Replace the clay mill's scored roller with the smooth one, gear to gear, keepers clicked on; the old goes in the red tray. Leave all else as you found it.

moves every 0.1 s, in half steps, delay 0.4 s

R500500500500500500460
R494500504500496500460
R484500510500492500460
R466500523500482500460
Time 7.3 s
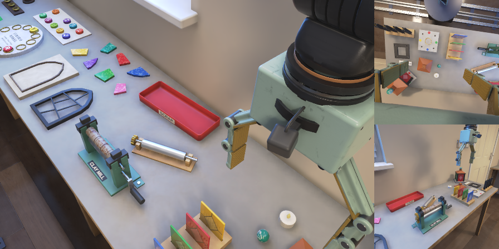C546 R535610316500600500435500576176e480433268

R447500535500468500460
R429500546500458500460
R419500554500454500460
R415500556500450502460
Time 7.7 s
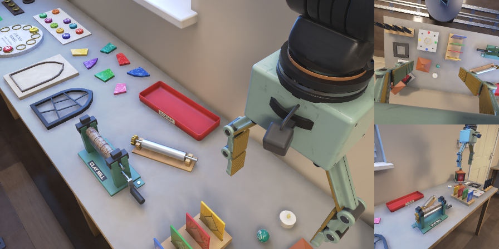C546 R531610318500600500430500571138e478432269

R415500558500448502460
R415500558502450502464
R413500558502450504500
R415500558502450504500
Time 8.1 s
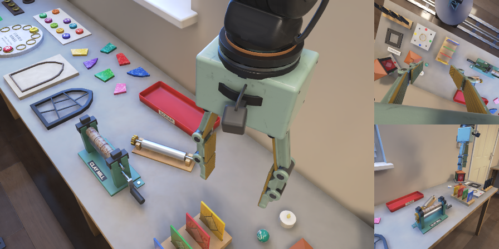C546 R514610329501600499410501543080e469431276

R415500558502450504500
R413500558502450504500
R413500558502450504500
R415504558502450504500
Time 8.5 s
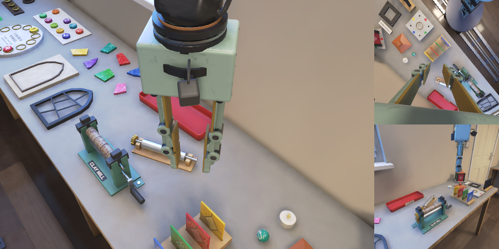C546 R496610341502600499400502507044e458431282

R415510558502450504500
R417526556502450504500
R419544554502452504500
R435562545502462504500
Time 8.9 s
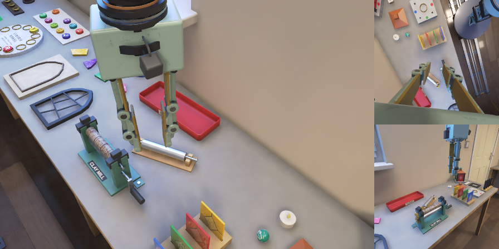C546 R477611353502600499405501469044e448432289

R455576531502474504500
R476568517502486504500
R492548506
R500524500
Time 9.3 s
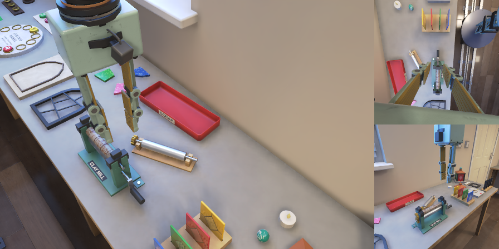C546 R461619364502600499421501439044e441437301

R502510500504500502500
R500502500
hold
hold
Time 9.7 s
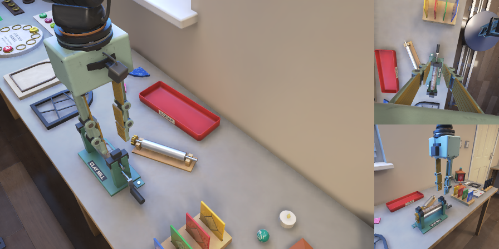C546 R457630366501600499425500434044e441444309

hold
hold
R500510504
R498522506500502500500
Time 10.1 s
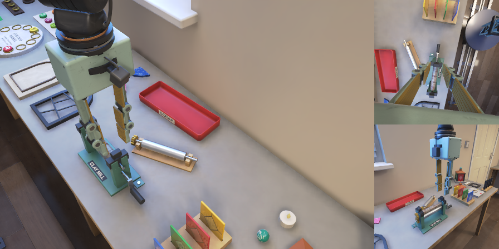C546 R457630366500600500425500434044e442444309

R498538504
R500544502
R500538500
R500524500
R500510500
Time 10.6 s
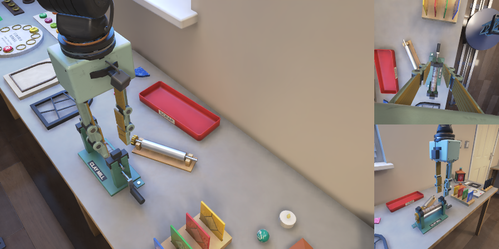C546 R457635367500600500424500435044e442447313

R500504500
hold
R500498500500500500460
R500500500500500500460
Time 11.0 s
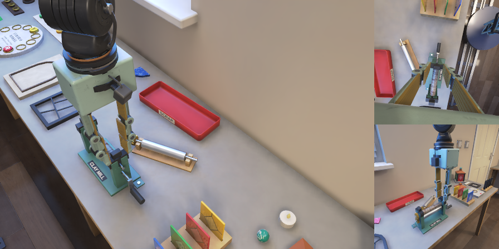C546 R457641367500600500424500435044e444450317

R500500500500500500460
R500500500500500500466
hold
hold
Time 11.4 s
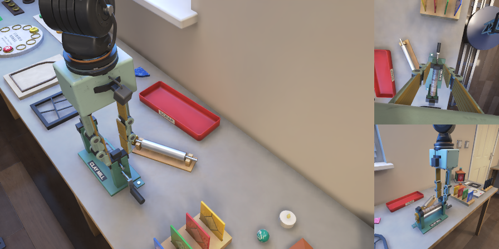C546 R457641367500600500424500435034e444450317

hold
hold
R500494500
R500484500
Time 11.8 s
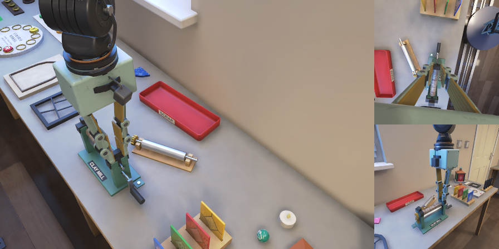C546 R457641367500600500424500435023e444450317

R500472500
R500466500
R500474502
R500482500
R500490500
hold
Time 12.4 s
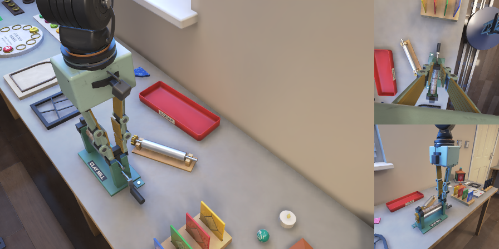C546 R457636367500600500424500435023e443447313

hold
hold
R512500500
R528500497
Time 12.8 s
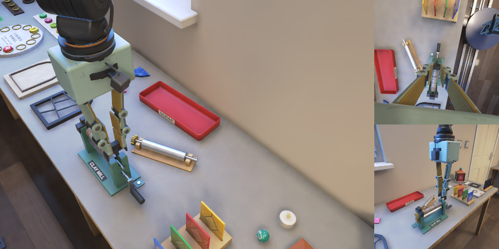C546 R457634367500600500424500435023e442446312

R552506495
R570518494
R578542494
R574566494
R556586497
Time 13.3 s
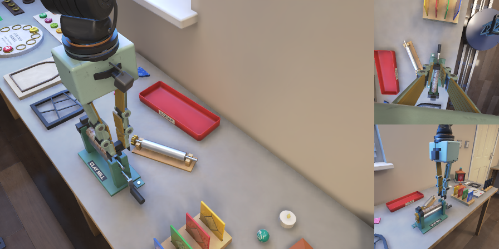C546 R461634367500600500424500435023e446446311

R536596497
R516588498
R504570498
R498546498
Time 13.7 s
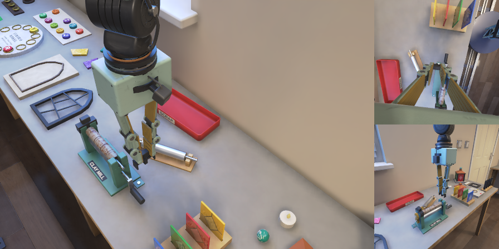C546 R477644366498600499424498435023e459456318

R498528500
R500514500
R500506500500500500521
hold
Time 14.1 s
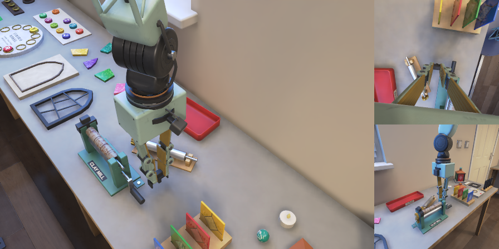C546 R480661365500600500424499435023e464468327

hold
R500502500
hold
hold
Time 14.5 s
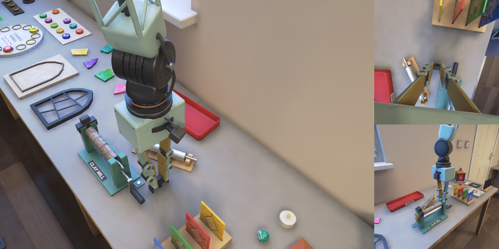C546 R480664365500600500424500435027e464469328

hold
R500488500
R498474500
R496448502
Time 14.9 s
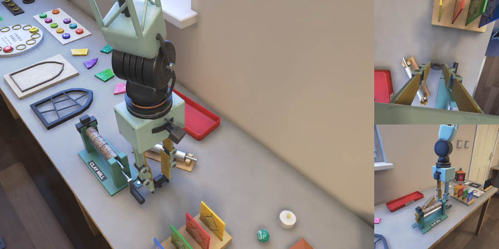C546 R480664365500600500424500435044e464469328

R490428506
R474414517
R459414527
R441428539
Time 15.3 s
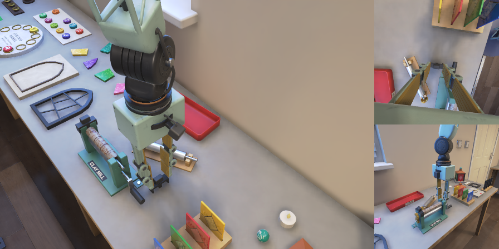C546 R480659366500600500424500435044e463465325

R425444548
R415468556
R411484560
R409496560
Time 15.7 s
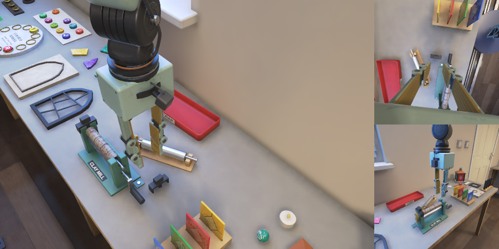C546 R472641371500600501424501435044e452453317

R407500560
R409500558
R413504554
R435510543
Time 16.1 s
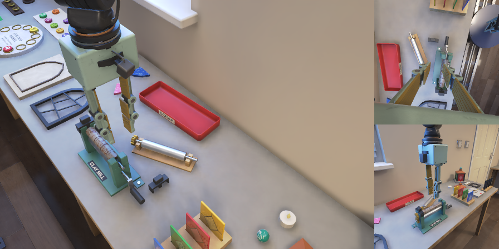C546 R453636383501600499424500435044e438453320

R457518529
R480522512
R494522504
R502514500
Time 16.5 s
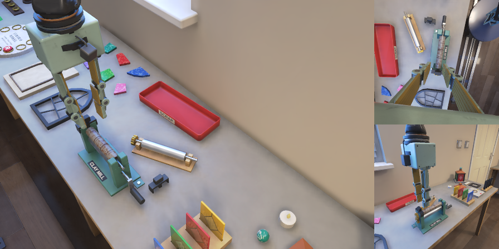C546 R435637394502600499424500435044e427456326

hold
hold
R500500500500500500460
R500500500500500500460
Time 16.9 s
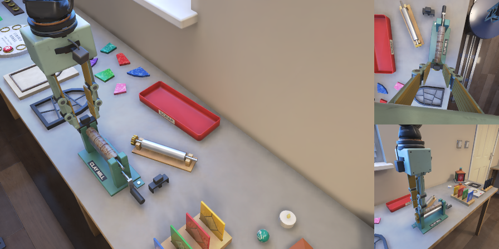C546 R433641395500600499424500435044e426459329

R500500500500500500460
R500500500500500500460
R500500502500500500469
R500500502
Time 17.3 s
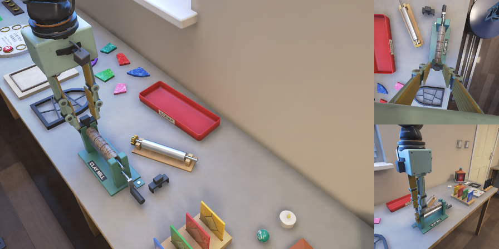C546 R433641395500600500424500435043e426459329

hold
hold
R500494502
R500484502
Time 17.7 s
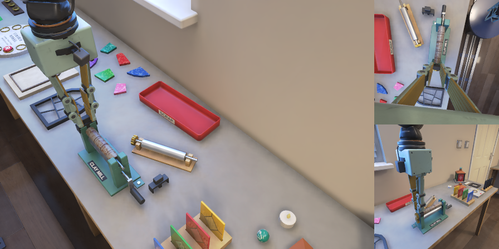C546 R433641395500600499424500435023e426459329

R500472502
R500462500
R500474500
R500482500
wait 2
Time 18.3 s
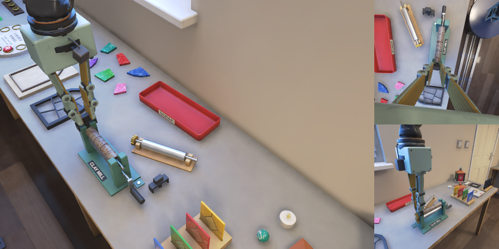C546 R433637396500600500424500435023e426456326

hold
hold
R510494504
R522490512
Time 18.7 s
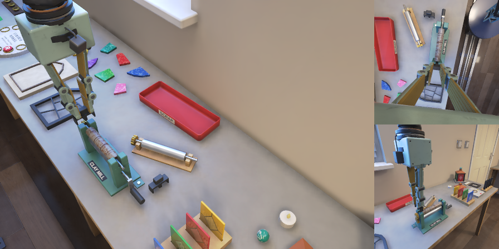C546 R433633396500600500424500435023e426455325

R543496525
R561512537
R567542541
R561572535
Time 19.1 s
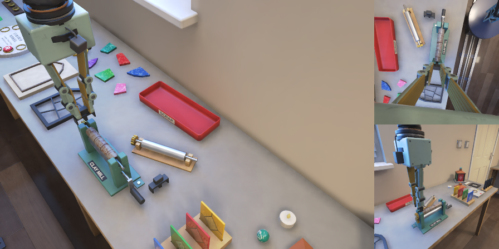C546 R434633396500600500424500435023e427455325

R543596525504500498500
R526602515
R510590508
R502574502
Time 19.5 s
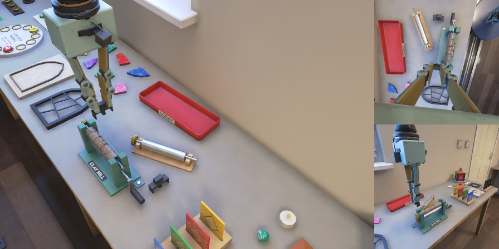C546 R446638404499600498424498435023e436465332

R500550498
R500530498
R498514498
R498506500500500500521
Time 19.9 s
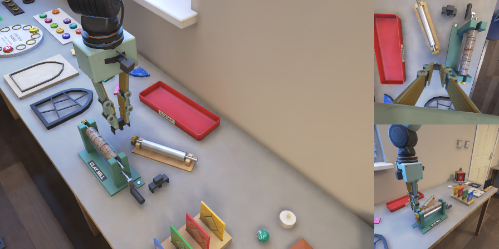C546 R451658407499600499424499435023e439478342

hold
hold
hold
hold
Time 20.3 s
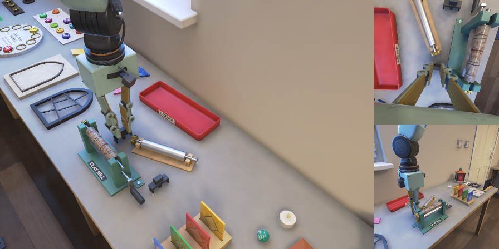C546 R451664406500600500424500435023e440480344

hold
hold
hold
R500490500
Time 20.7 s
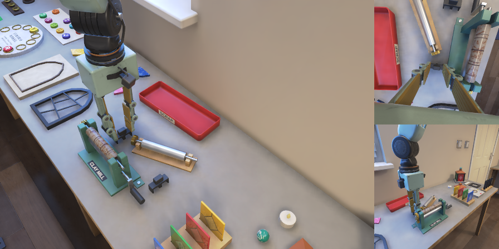C546 R451664407500600500424500435044e440480344

R500474500
R500450496
R498430490
R493418474500500500500
R489418456
R482442430
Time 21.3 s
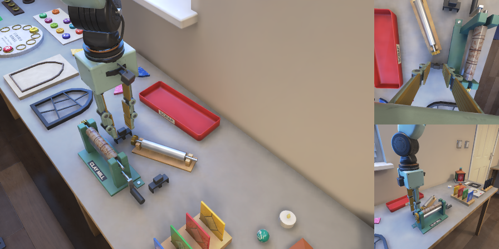C546 R451659406500600500424500435044e439476341

R476472412
R476498414
R480512426
R489526454
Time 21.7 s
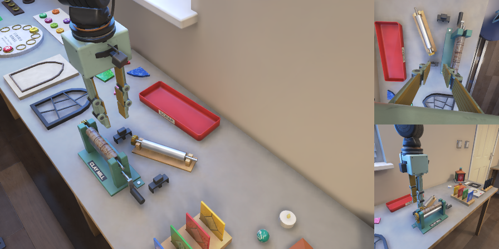C546 R449643397500600501424501435044e437461329

R496536480
R498534496
R500528498
R500514500
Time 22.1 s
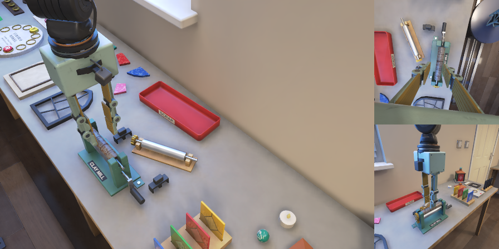C546 R445644382500600502424501435044e435456325

R500504500
hold
R500500500500500500460
R500500500500500500460
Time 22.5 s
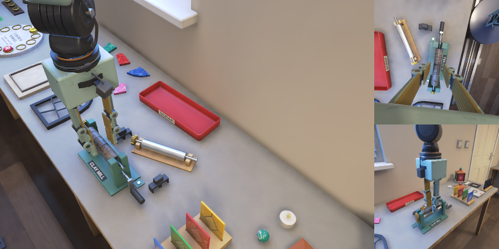C546 R445650381500600500424500435044e436460329

R500500500500500500460
R500500500500500500466
hold
hold
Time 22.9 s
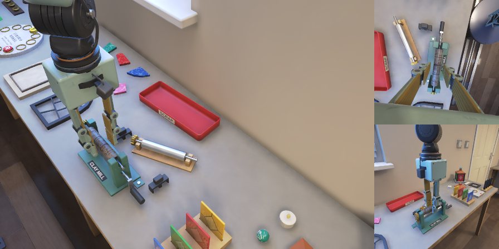C546 R445650381500600500424500435034e436460328

hold
hold
R500490500
R500476500
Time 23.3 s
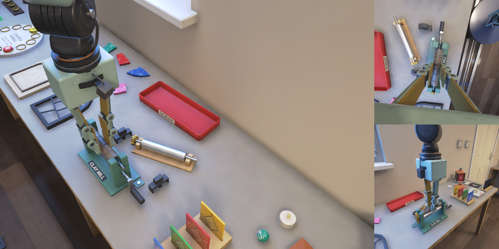C546 R445650381500600500424500435023e436460328

R500456502
R504442506
R521438524
R539442543500498500500
R555462561498496500500
R566480571500496500500
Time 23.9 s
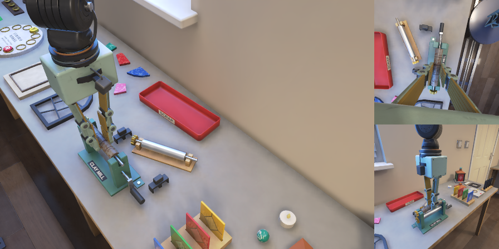C546 R445644381500600500424500435023e435455324

R568494577502496500500
R570500579504496498500
R570502579504496498500
R570502579504496498500
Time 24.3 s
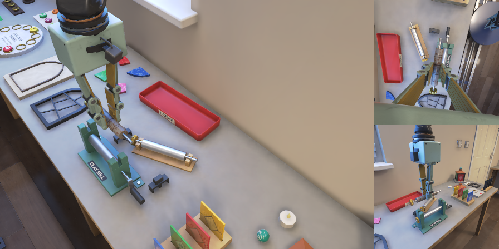C546 R454633391500600499426499433023e440456323

R570500577504494498500
R568502577
R570510577506496496500
R566524575506496496500
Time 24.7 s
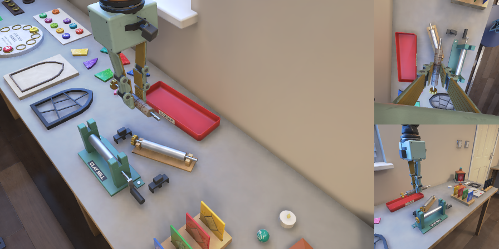C546 R469633408499600498428497431023e449466331

R553550563506496498500
R541572547
R527580529
R512574514504498496500
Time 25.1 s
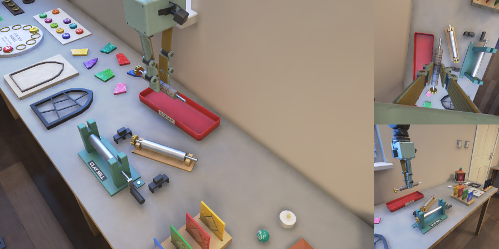C546 R483634425499600498430498428023e457479339

R500500504496500502500
hold
hold
hold
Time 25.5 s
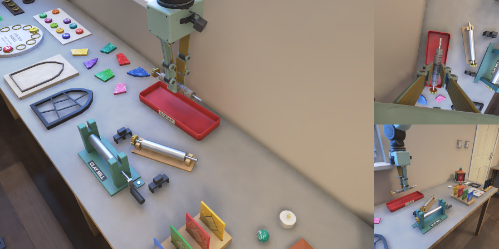C546 R490643433500600502431501427023e460487343

hold
hold
R500500500502500498500
R500498498504500494500
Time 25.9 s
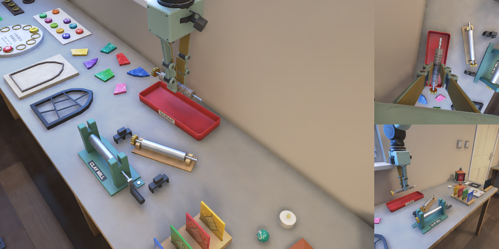C546 R491644434499600499431498427023e461489344

R502500500510500490500
R502498500512500486500
R504500500514500486500
R502506502512500488500
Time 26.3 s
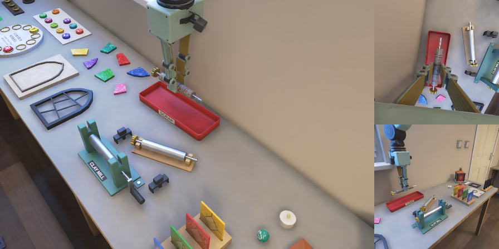C546 R491644433500600501431500427023e460488343

R502510500
R498508500
R500510500
R500510500
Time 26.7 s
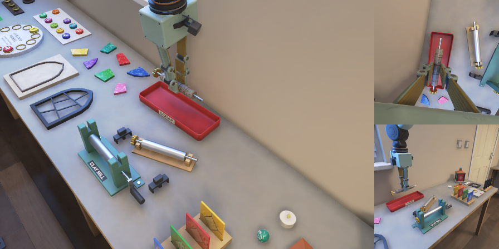C546 R491645434509599510432513428023e456483341

R500510500
R500510500
R500508500
R500506500
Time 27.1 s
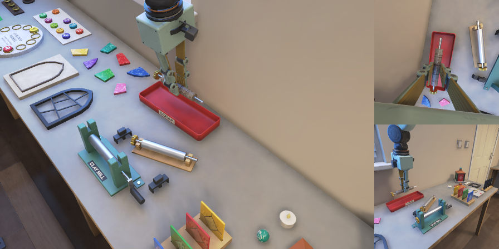C546 R491647434511599511432515428023e456484342

hold
hold
hold
R500508500
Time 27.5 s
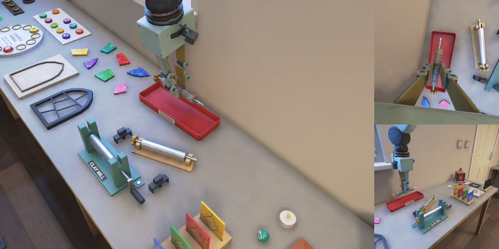C546 R491650434511599511432515428023e456485343

R502520502
R502540504
R502554502
R500560502502500498500
R500554498
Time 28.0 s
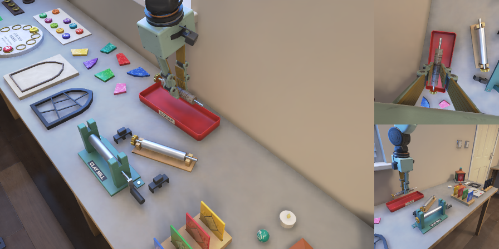C546 R491651434511599511432515428023e457487343

R500538498
R500524498
R500512500
R500506502500500500510
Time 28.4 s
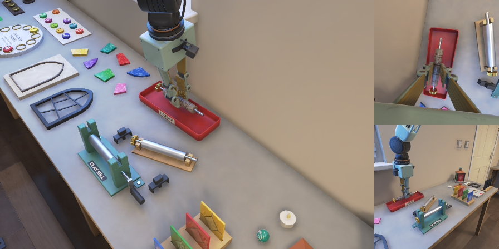C546 R492663434511599511432515428023e458495348

hold
hold
hold
hold
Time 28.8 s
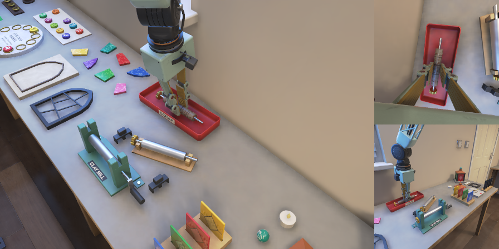C546 R492668434511599511432516428023e458497349

hold
hold
hold
hold
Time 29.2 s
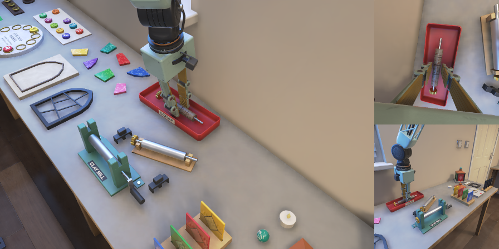C546 R492668434511599511432516428034e458497349

R500488500
R500474498
R498452496500498500500
R498442488498496502511
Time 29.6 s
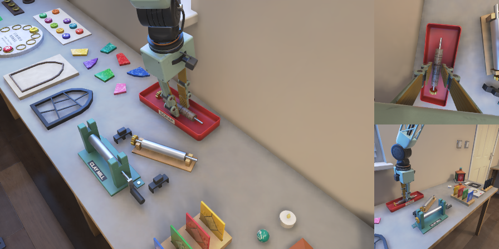C546 R492668434511599511432516428034e458497349

R491448460496490504500
R484464430494484506500
R480482408492480506500
R480496396490476506500
